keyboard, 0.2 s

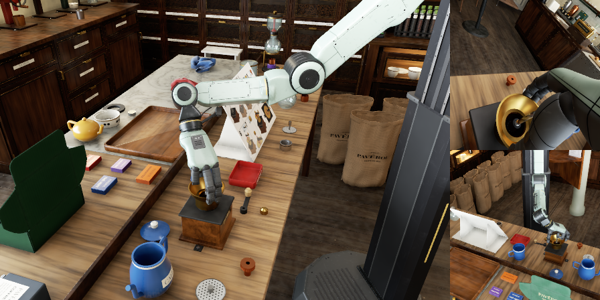R -53 647 872, -1 100 0, 35 0 -94, 99, tips 21 -4 149, 31 115 150, 8 114 150, -13 51 67. Base. Camera 817, 0 52 86, 100 0 0

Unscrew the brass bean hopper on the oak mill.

> e4 thumb 0 -2 0 index 0 2 0 middle 0 2 0
